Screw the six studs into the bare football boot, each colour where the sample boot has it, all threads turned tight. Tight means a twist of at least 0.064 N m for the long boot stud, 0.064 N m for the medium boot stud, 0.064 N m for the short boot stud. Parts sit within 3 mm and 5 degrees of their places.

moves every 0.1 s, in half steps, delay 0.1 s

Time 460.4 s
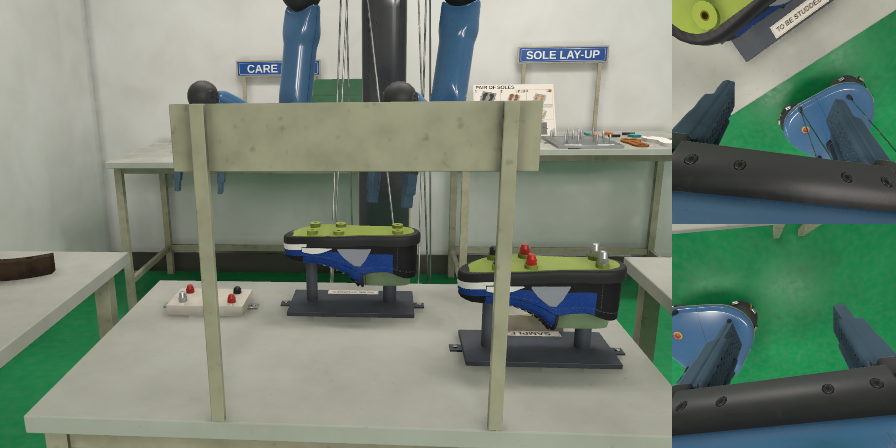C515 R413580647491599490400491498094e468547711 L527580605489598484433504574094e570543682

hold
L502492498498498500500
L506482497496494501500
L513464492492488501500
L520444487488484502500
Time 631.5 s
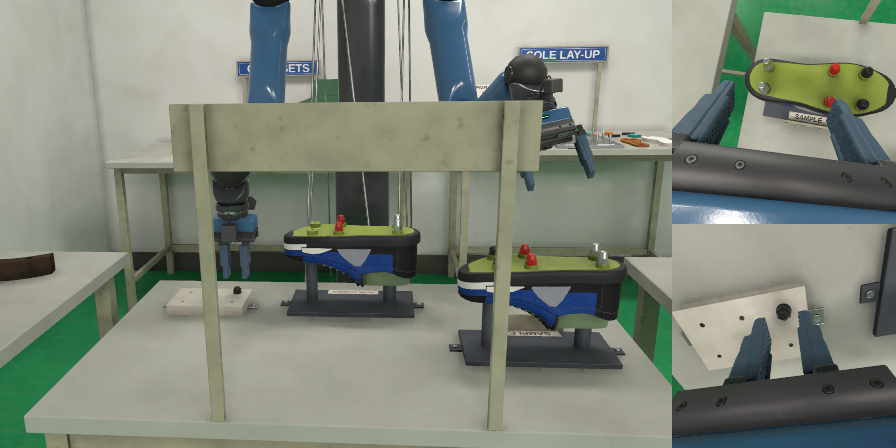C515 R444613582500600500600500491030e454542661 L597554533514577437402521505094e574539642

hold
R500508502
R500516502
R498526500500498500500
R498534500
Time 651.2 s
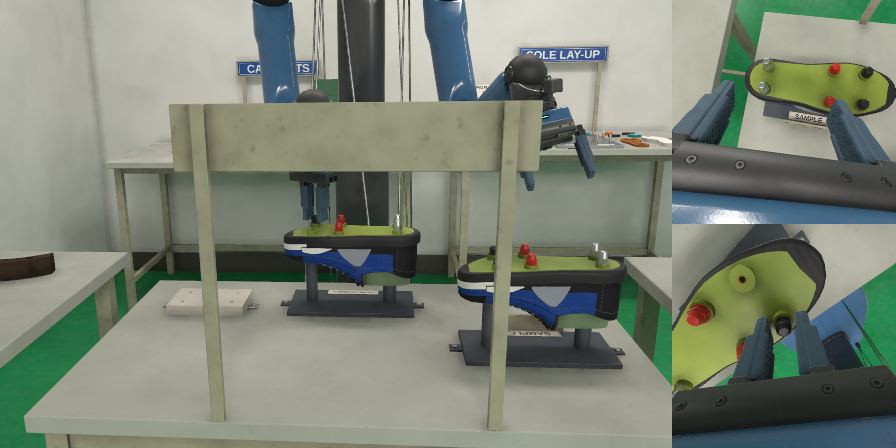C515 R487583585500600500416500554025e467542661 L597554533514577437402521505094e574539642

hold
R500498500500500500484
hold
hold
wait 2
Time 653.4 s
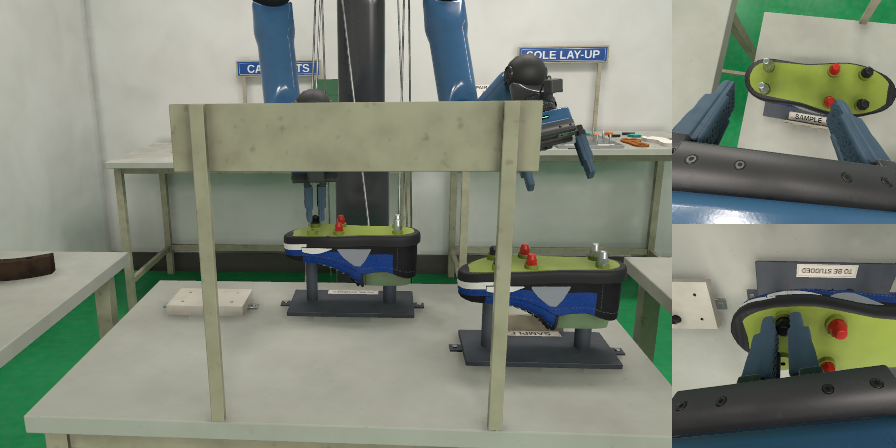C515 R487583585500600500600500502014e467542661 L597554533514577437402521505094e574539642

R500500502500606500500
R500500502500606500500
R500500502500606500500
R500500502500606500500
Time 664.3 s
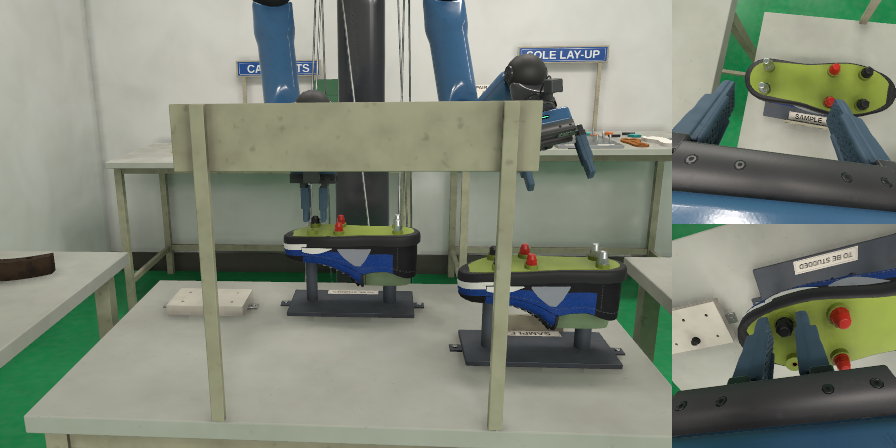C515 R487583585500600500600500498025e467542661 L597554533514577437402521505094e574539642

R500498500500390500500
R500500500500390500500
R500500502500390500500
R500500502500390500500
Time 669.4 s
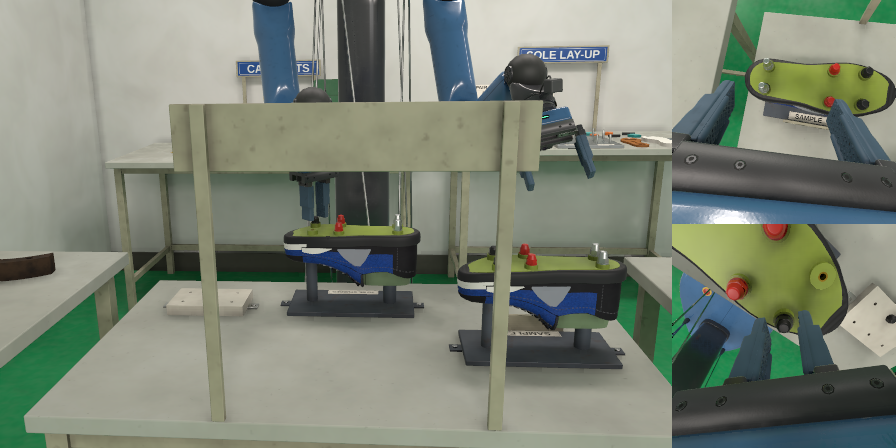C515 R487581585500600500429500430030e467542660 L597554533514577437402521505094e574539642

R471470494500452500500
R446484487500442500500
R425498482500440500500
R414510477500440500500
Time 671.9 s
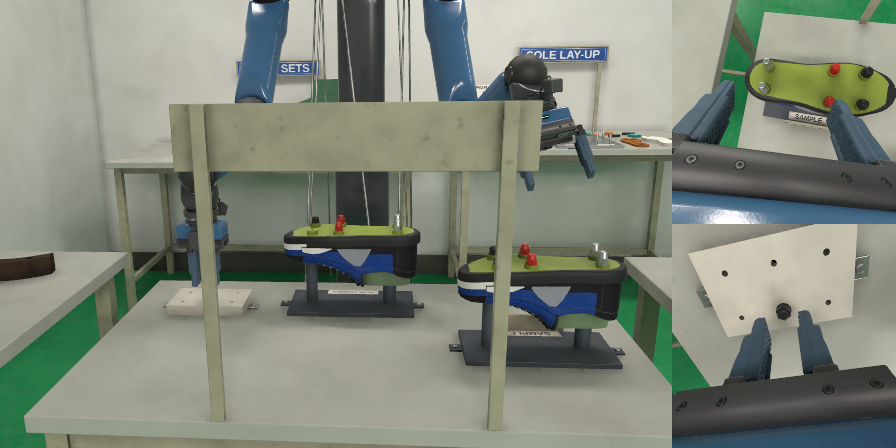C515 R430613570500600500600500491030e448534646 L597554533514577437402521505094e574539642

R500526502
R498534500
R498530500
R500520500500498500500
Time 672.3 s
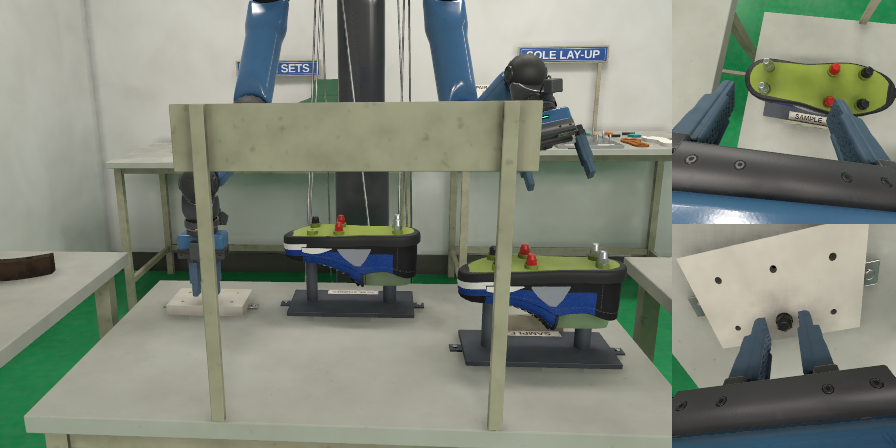C515 R430619570500600500600500491030e447533644 L597554533514577437402521505094e574539642

hold
hold
R500498500
hold
R500500500500500500479
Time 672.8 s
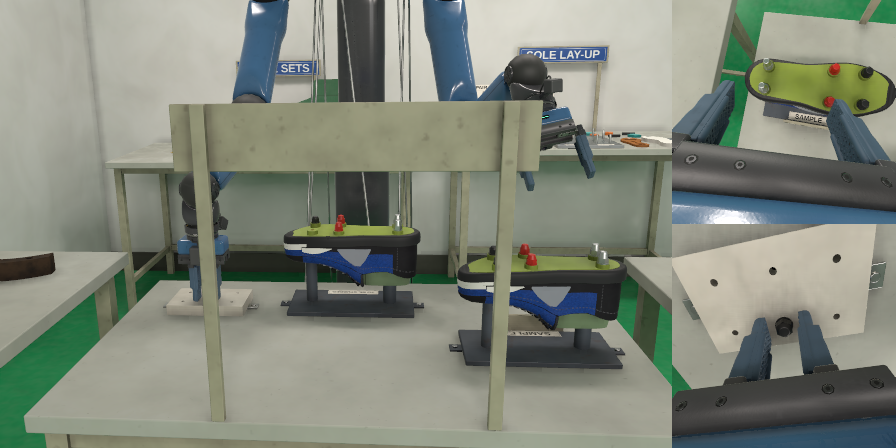C515 R430621571500600500600500492030e447532643 L597554533514577437402521505094e574539642

hold
hold
hold
hold
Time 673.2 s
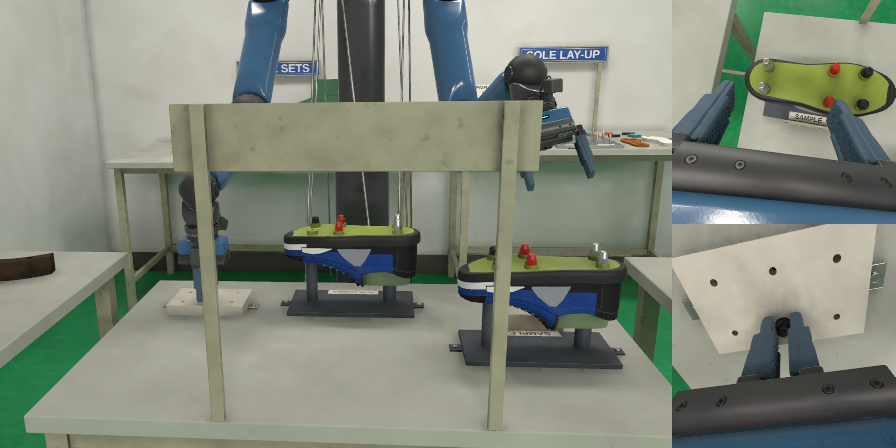C515 R430621570500600500600500492015e447532643 L597554533514577437402521505094e574539642

hold
R500498500500500500494
R500494500
R500486500500498500500
R500474500500484500500
R504462501500464500500
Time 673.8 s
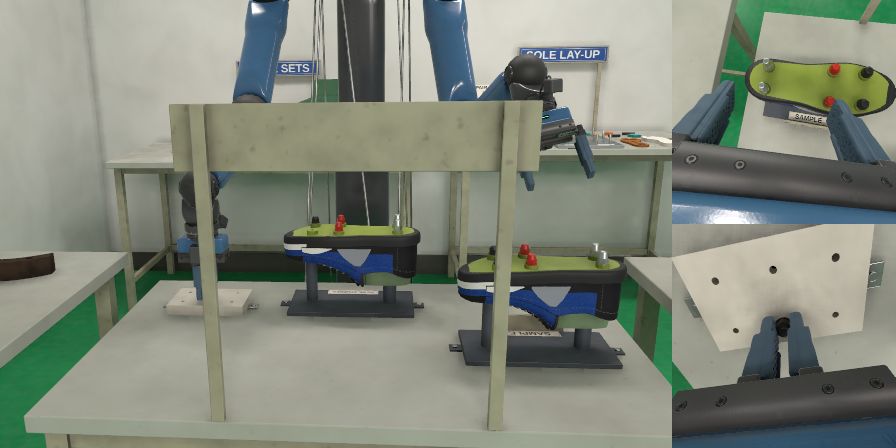C515 R430620570500600500600500493014e447533643 L597554533514577437402521505094e574539642

R514452502500440500500
R528444500500420500500
R542436500502410500500
R555432501502408500500
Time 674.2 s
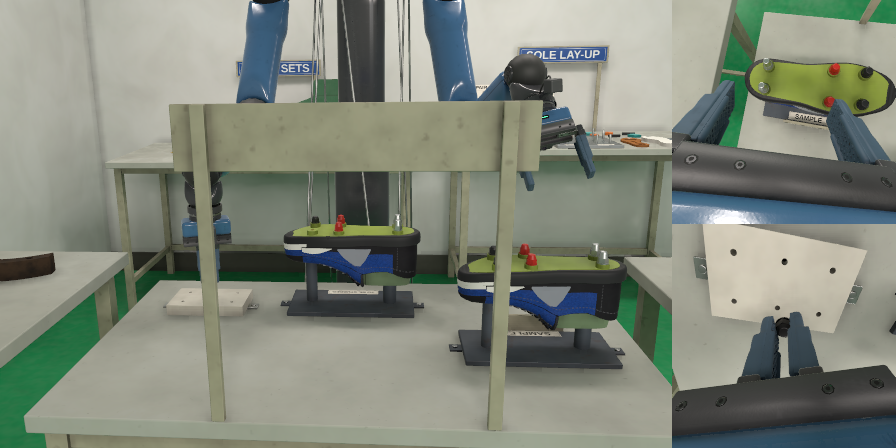C515 R433609570500600500594500535014e449536648 L597554533514577437402521505094e574539642

R561430502500406500500
R561430502500404500500
R563432502502404500500
R567436501502404500500
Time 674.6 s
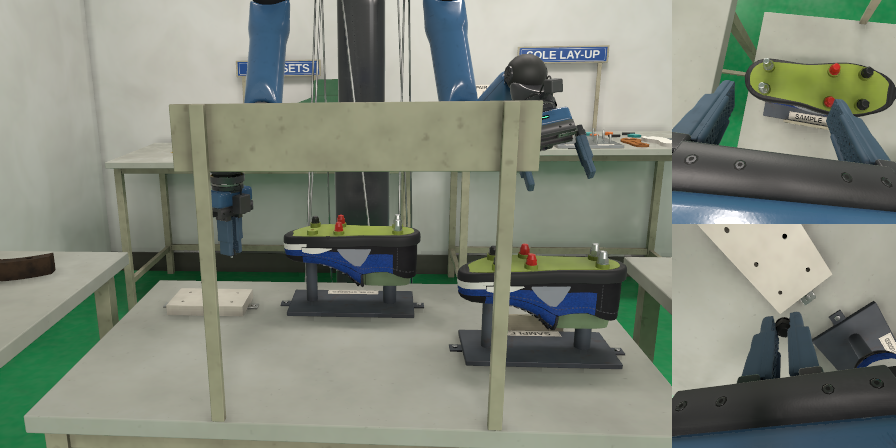C515 R446594571500600500548500588014e454538650 L597554533514577437402521505094e574539642

R573444500502402500500
R579452501500400498500
R583460501500400498500
R583470501500400500500
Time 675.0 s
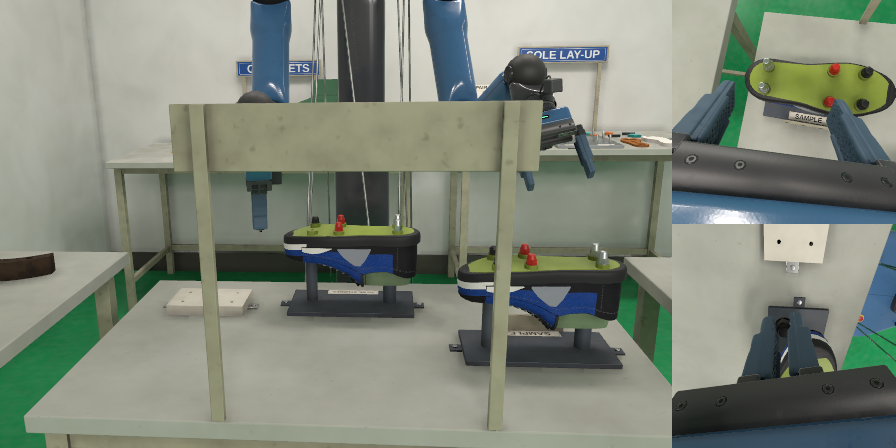C515 R462581571500600500475500597014e460537649 L597554533514577437402521505094e574539642

R577482502500400500500
R569490501502402500500
R557496500502406500500
R542500500500412498500
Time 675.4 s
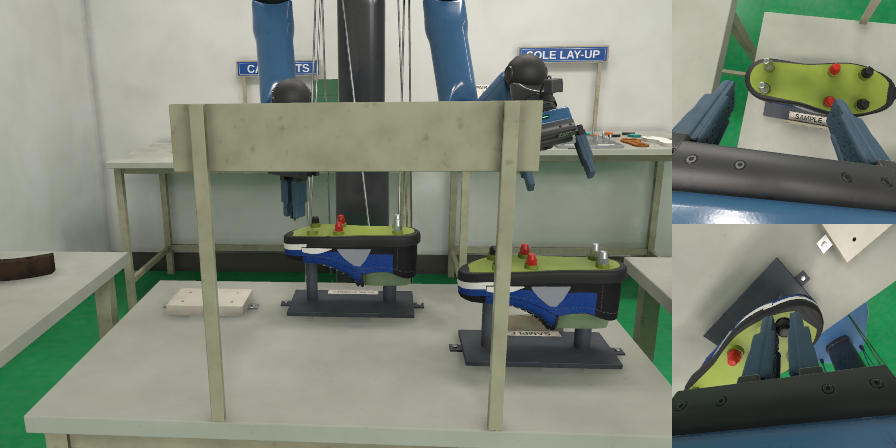C515 R479577571499600500415499553014e466536648 L597554533514577437402521505094e574539642

R528500500500430498500
R516498502500450500500
R508498501500474500500
hold
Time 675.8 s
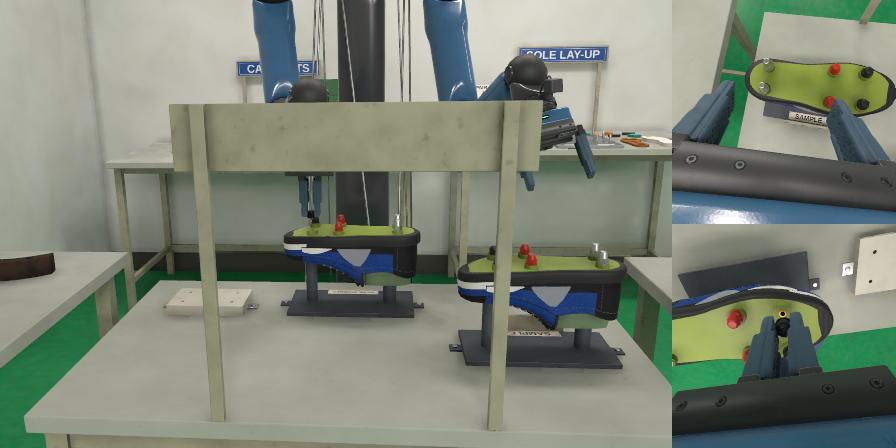C515 R486577571499600500400499502014e469535647 L597554533514577437402521505094e574539642

R500500500
hold
R498502500
R498514500
R498524500
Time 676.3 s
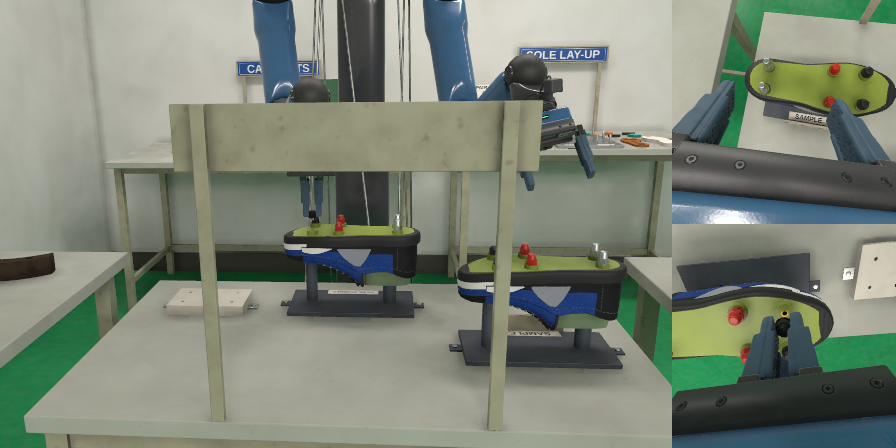C515 R486577571500600500400500499014e469535647 L597554533514577437402521505094e574539642

R500524500
R500516500
R500512500
R500508500500506500500
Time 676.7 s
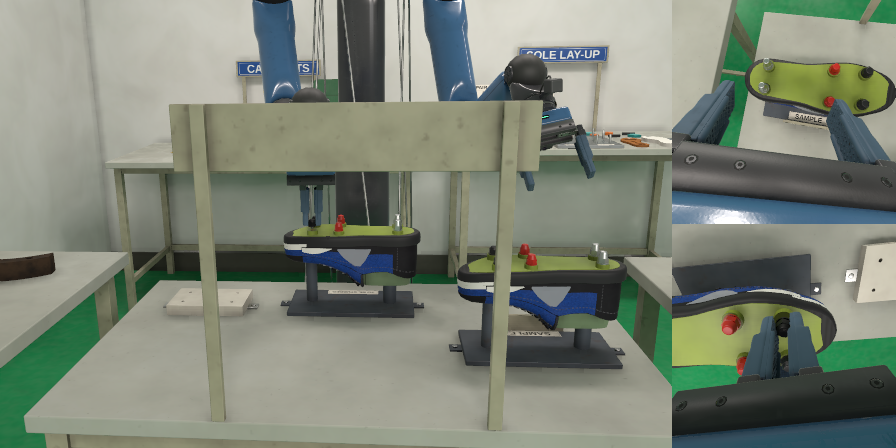C515 R486582571500600500400500499014e468536648 L597554533514577437402521505094e574539642

R500504500500542500500
R500502500498582500500
R498502500498600500500
R498502500500604500500
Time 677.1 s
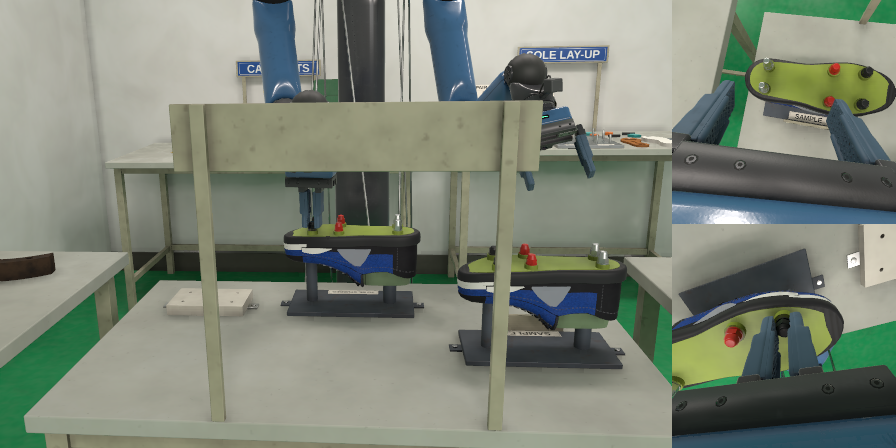C515 R486583571500600500404500530014e468536648 L597554533514577437402521505094e574539642

R498502500500604500500
R500502500500604500500
R500502502500604500500
R500502502500604500500
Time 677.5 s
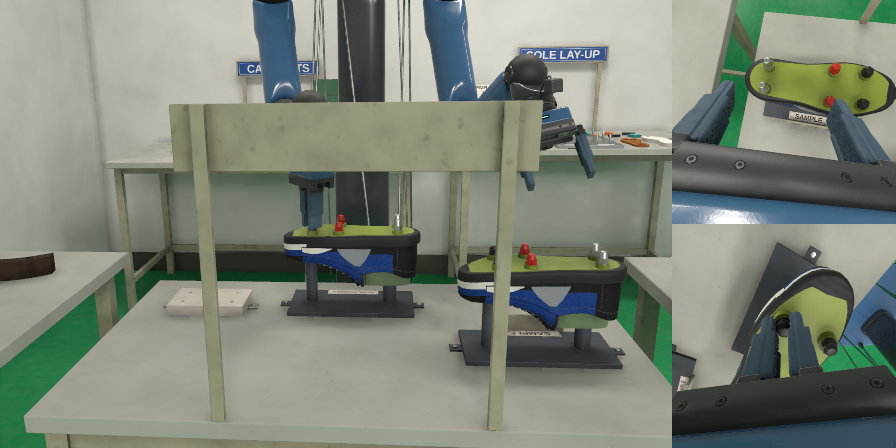C515 R486583571500600500453500588014e468536648 L597554533514577437402521505094e574539642

R500502502500604500500
R500502502500602500500
R500502502500602500500
R500502502500604500500
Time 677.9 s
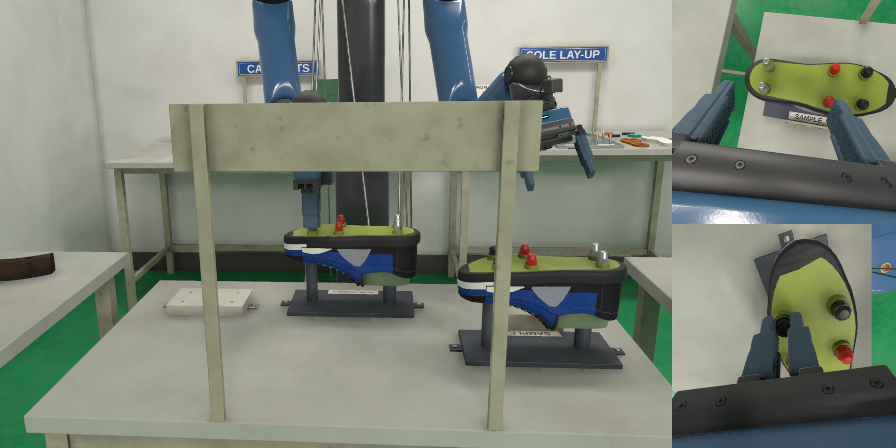C515 R486583571500600500529500596014e468536648 L597554533514577437402521505094e574539642

R500502502500604500500
R500502502500602500500
R500502502500602500500
R500500502500604500500
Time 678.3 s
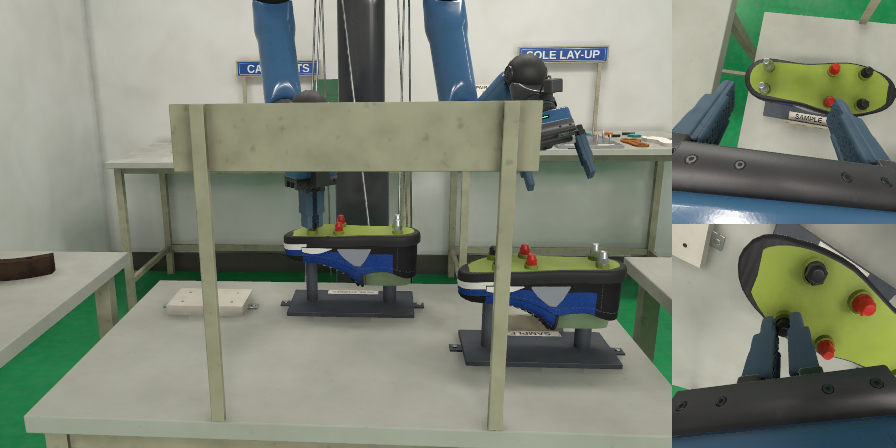C515 R486583571500600500588500547014e468536648 L597554533514577437402521505094e574539642

R500500500500602500500
R500500500500602500500
R500500500500602500500
R500500500500604500500
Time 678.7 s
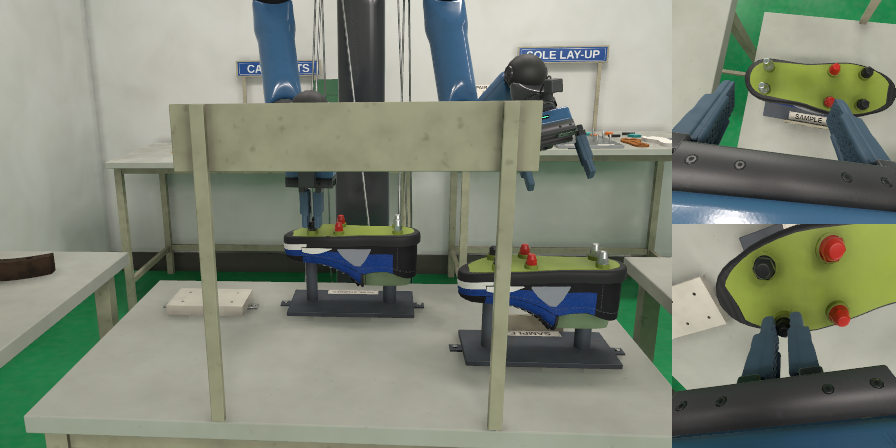C515 R486583571500600500596500472014e468536648 L597554533514577437402521505094e574539642

R500500500500604500500
R500500500500604500500
R500500500498602500500
R500500500498602500500
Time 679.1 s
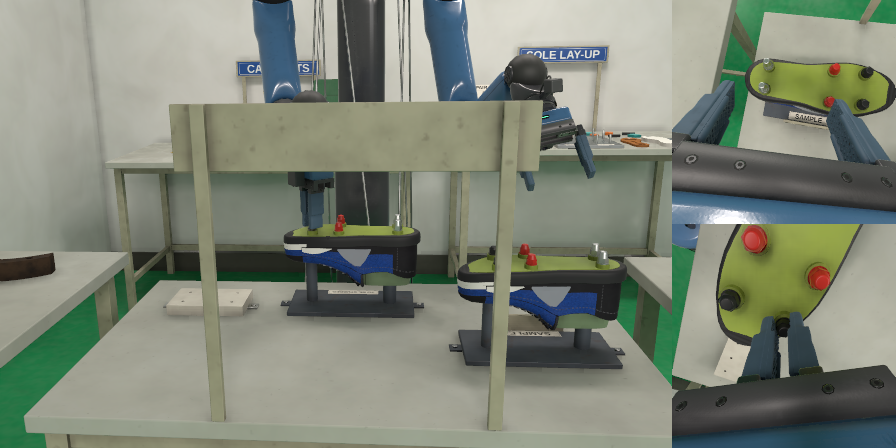C515 R486583571500600501548500412014e468536648 L597554533514577437402521505094e574539642

R500500500500602500500
R500500500500604500500
R500500500500604500500
R500500500500602500500
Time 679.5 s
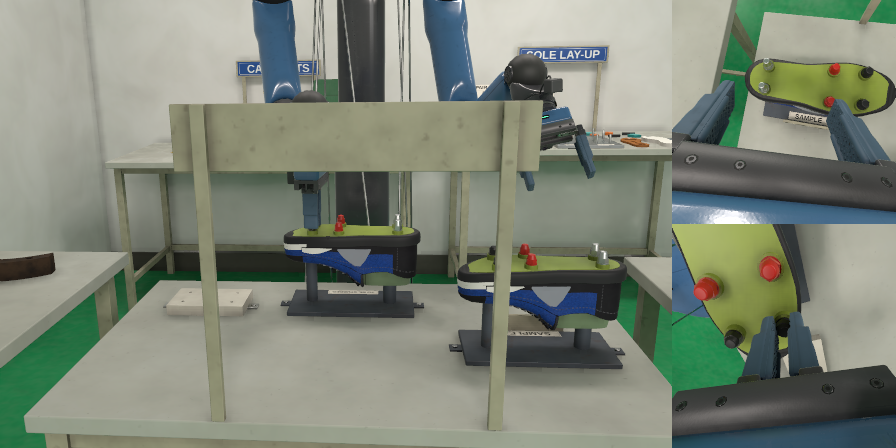C515 R486583571500600500472500404014e468536648 L597554533514577437402521505094e574539642

R500500500500602500500
R500500500500596500500
R500500500500560500500
R500500500500520500500
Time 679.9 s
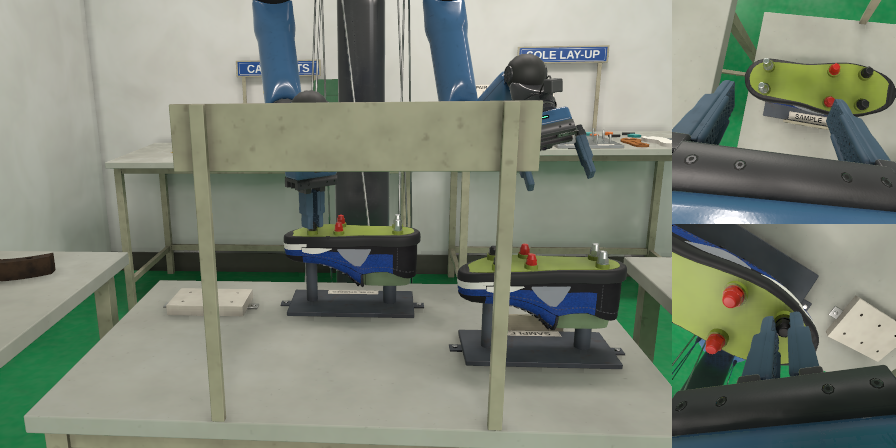C515 R486583571500600500414500450014e468536648 L597554533514577437402521505094e574539642

hold
R500500500500500500500
R500500500500500500511
hold
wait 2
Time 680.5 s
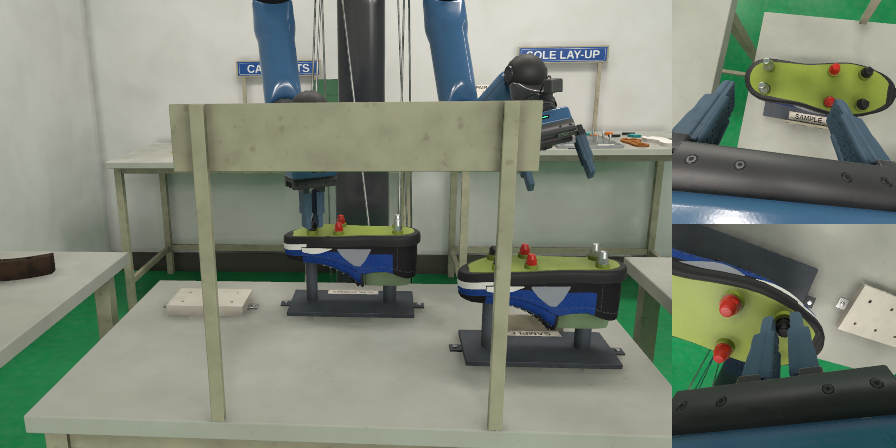C515 R486583571500600500409500458014e468536648 L597554533514577437402521505094e574539642

hold
hold
R500500500500492500500
R500498500500456500500
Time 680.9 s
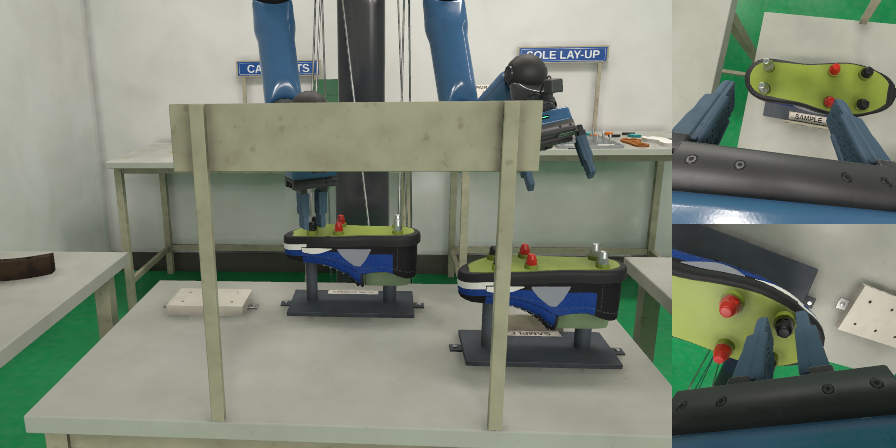C515 R486583571500600500409500458025e468536648 L597554533514577437402521505094e574539642

R500498502500416500500
R500498502500398500500
R500500502500394500500
R500500500500394500500
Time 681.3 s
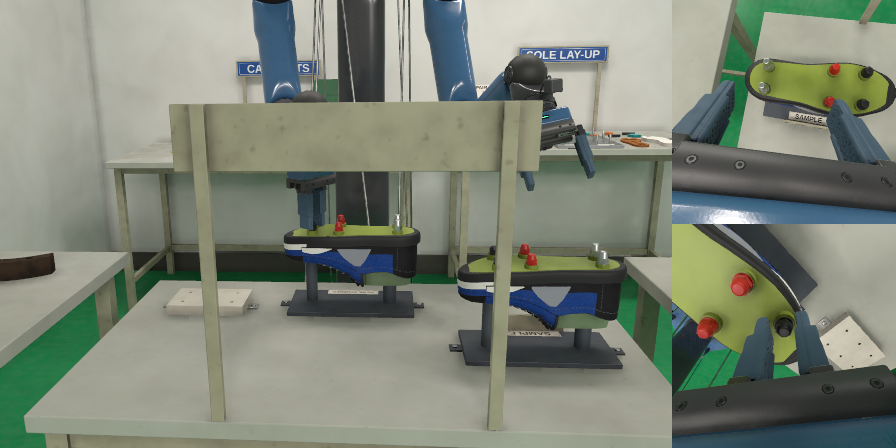C515 R486583571500600500443500418025e468536648 L597554533514577437402521505094e574539642

R498500500500394500500
R498498500500394500500
R500498502500394500500
R500500502500394500500
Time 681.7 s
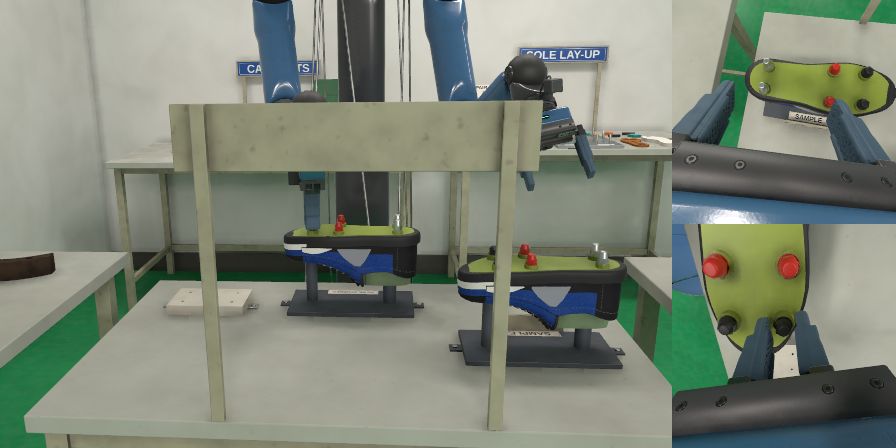C515 R486583571500600500520500402025e468536648 L597554533514577437402521505094e574539642

R500500502502394500500
R500500500502394500500
R500500500500394500500
R500498500500394500500
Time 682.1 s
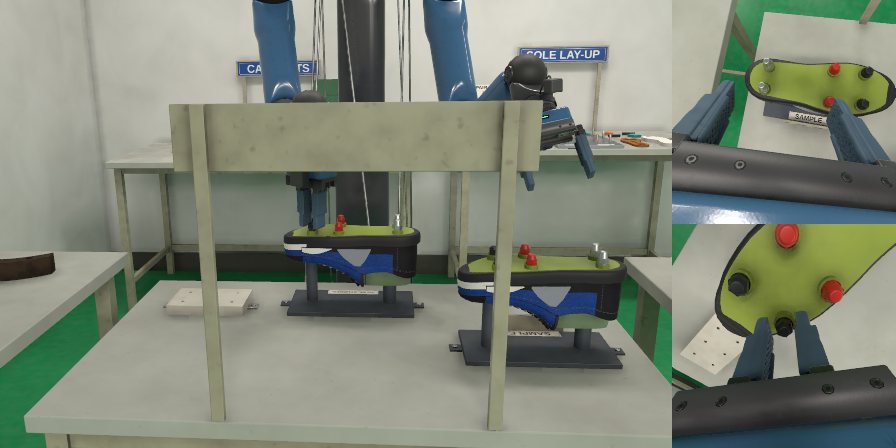C515 R486583571500600501585500447025e468536648 L597554533514577437402521505094e574539642

R500498500500396500500
R500500500500396500500
R500500500500394500500
R500500500500394500500
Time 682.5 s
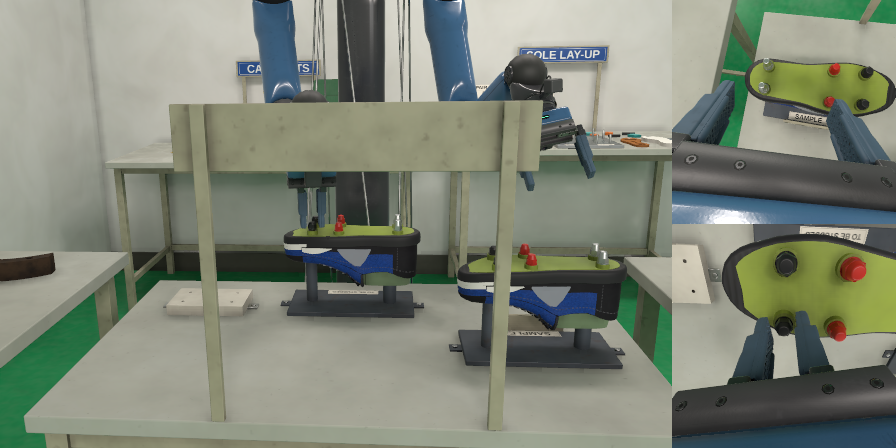C515 R486583571500600500597500524025e468536648 L597554533514577437402521505094e574539642

R500500500500394500500
R500500502500394500500
R500498502500394500500
R500498500500394500500
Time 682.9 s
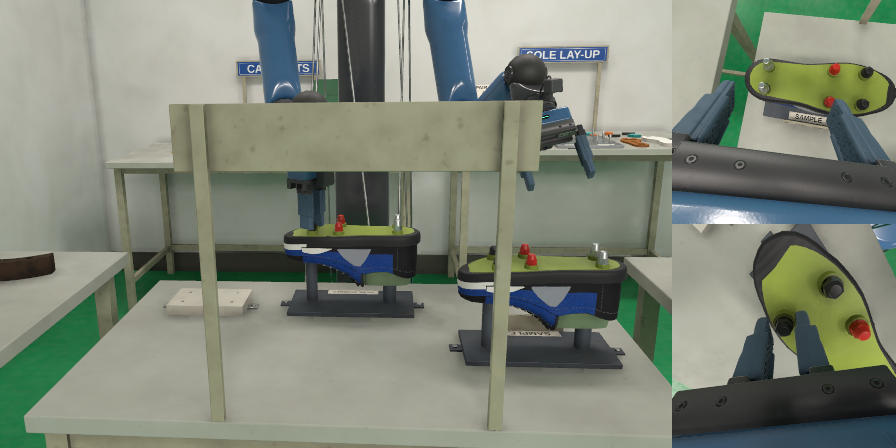C515 R486583571500600500550500587025e468536648 L597554533514577437402521505094e574539642

R500500500500394500500
R500500500500394500500
R500500500500394500500
R500498500500394500500
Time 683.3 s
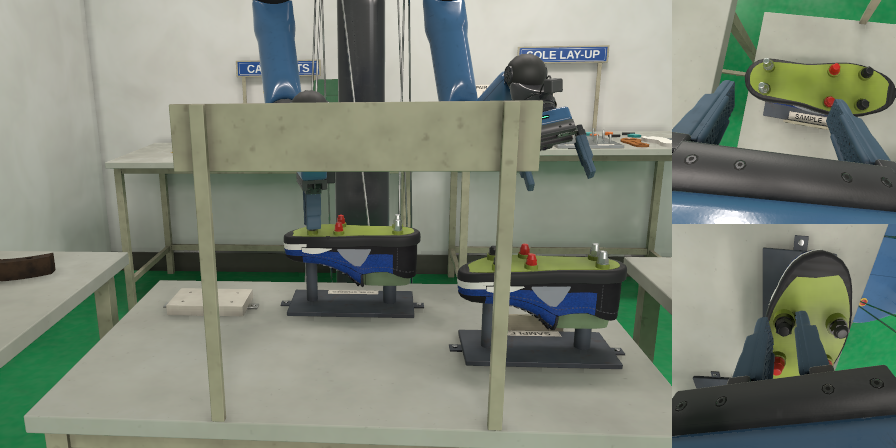C515 R486583571500600500472500596025e468536648 L597554533514577437402521505094e574539642

R500498502500400500500
R500500502500438500500
hold
R498500500500498500500
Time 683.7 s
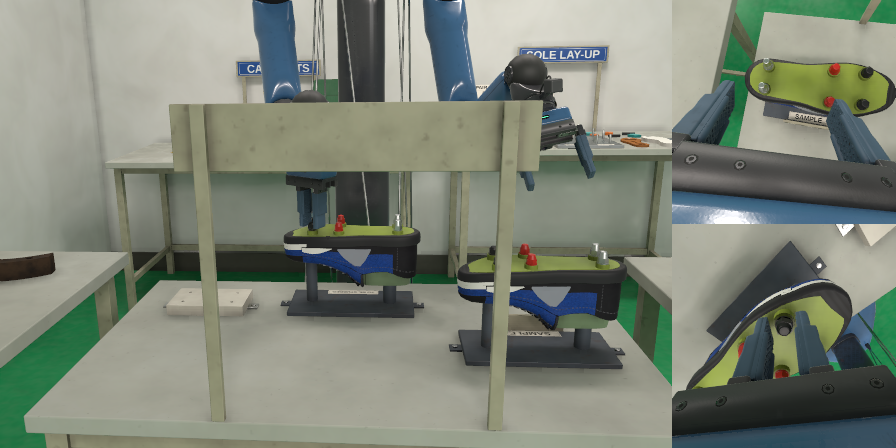C515 R486583571500600500419500558025e468536648 L597554533514577437402521505094e574539642

R498498500500500500500
R500498500
hold
hold
R500500500500500500484
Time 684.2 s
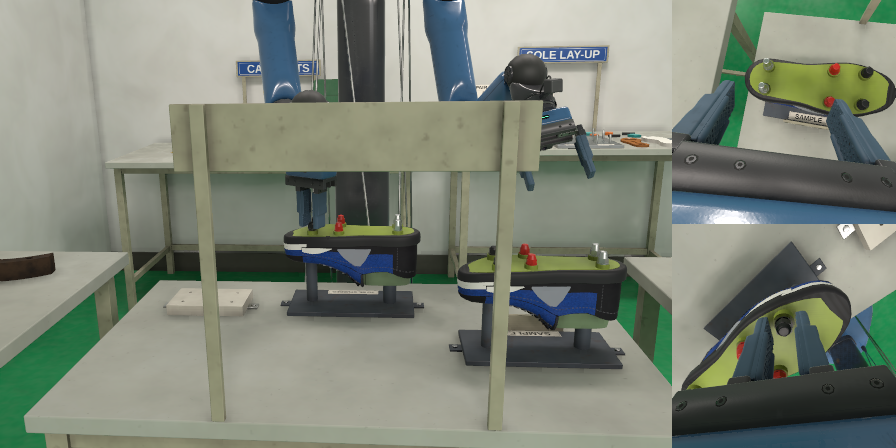C515 R486583571500600500418500557025e468536648 L597554533514577437402521505094e574539642

hold
hold
hold
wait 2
R500500500500524500494
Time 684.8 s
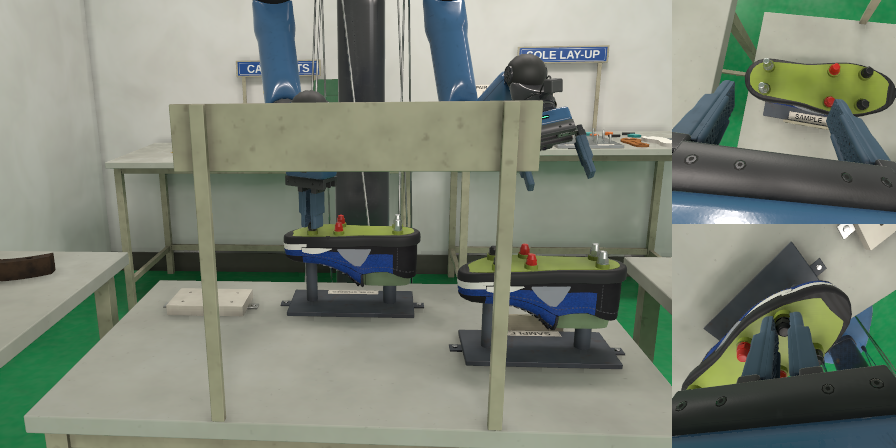C515 R486583571500600500418500557015e468536648 L597554533514577437402521505094e574539642

R500500500500566500500
R500500500500596500500
R500500500500604500500
R500500500500606500500
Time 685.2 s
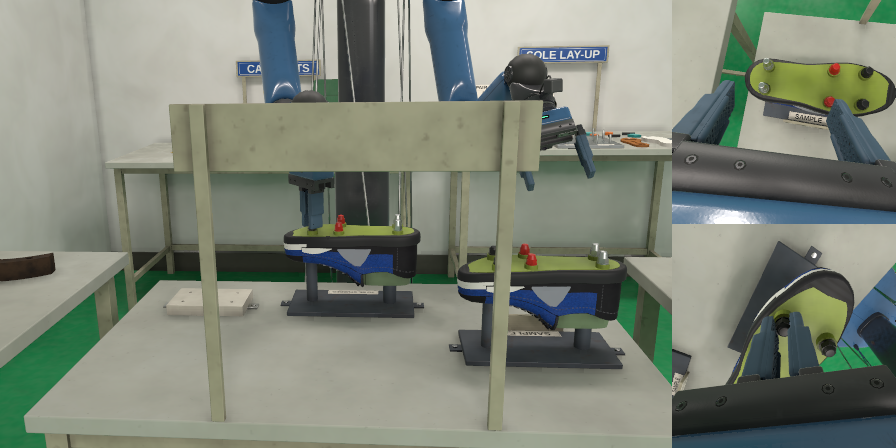C515 R486583571500600500449500586014e468536648 L597554533514577437402521505094e574539642

R500500500500606500500
R500500500500606500500
R500500500500606500500
R500500500500606500500
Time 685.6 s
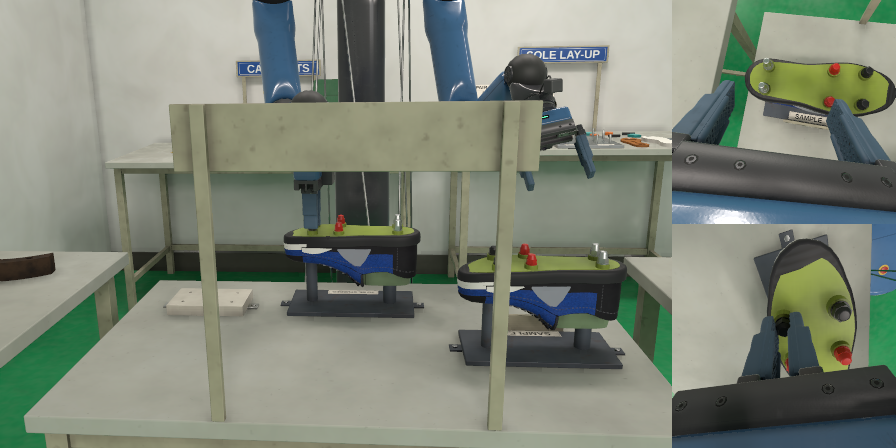C515 R486583571500600500527500596014e468536648 L597554533514577437402521505094e574539642

R500500500500606500500
R500500500500606502500
R500500500500606502500
R500500500500606500500
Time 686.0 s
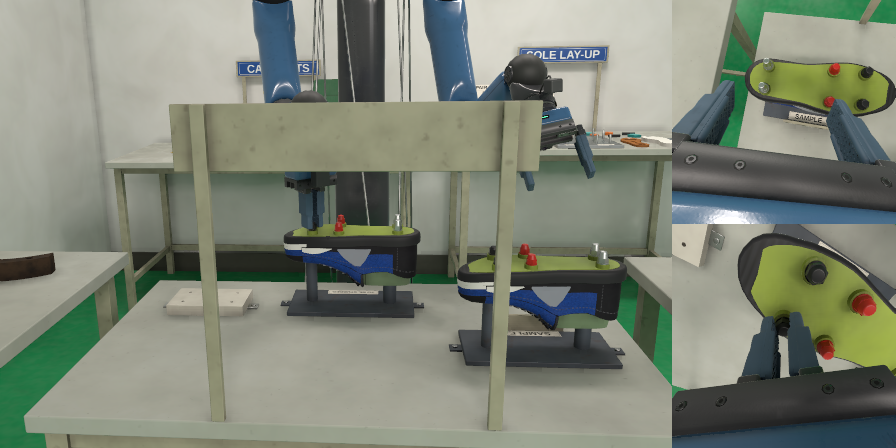C515 R486583571500600500588500547014e468536648 L597554533514577437402521505094e574539642

R500500500500606500500
R500500500500606500500
R500500500498606500500
R500500500498606500500
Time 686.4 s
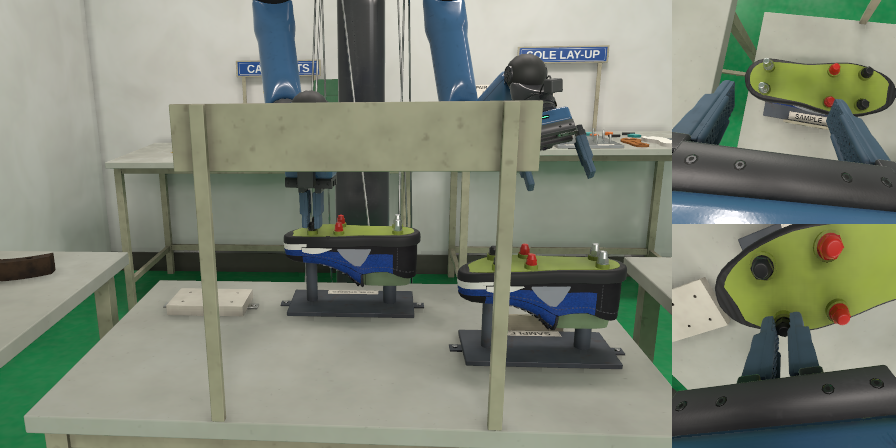C515 R486583571500600501595500469014e468536648 L597554533514577437402521505094e574539642

R500500500500606500500
R500500500500606500500
R500500500500606500500
R500500500500606500500
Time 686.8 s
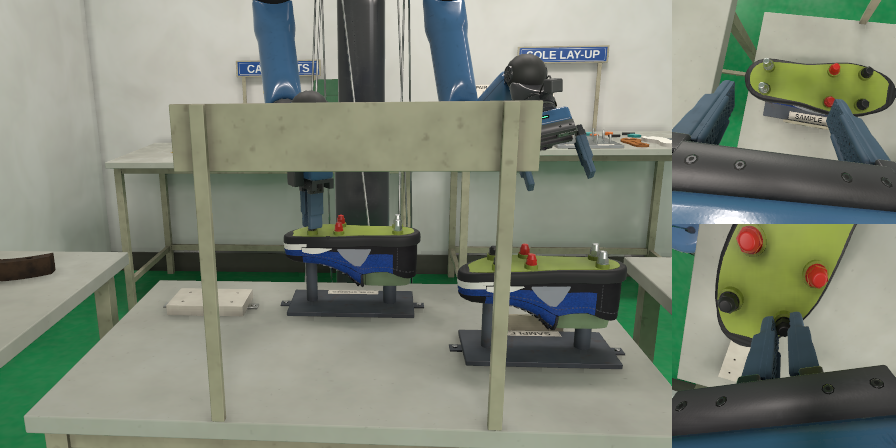C515 R486583571500600500543500410014e468536648 L597554533514577437402521505094e574539642

R500500500500606500500
R500500500500606500500
R500500500500606500500
R500500500500606500500
